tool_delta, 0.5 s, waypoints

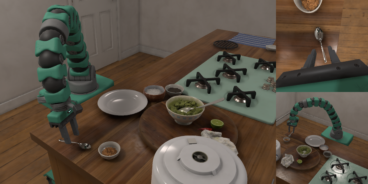R -239 571 690, 15 99 -7, -38 0 -93, 40. Camera 1509, 0 49 87, 100 0 0

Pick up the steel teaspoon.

R494501526500500500482
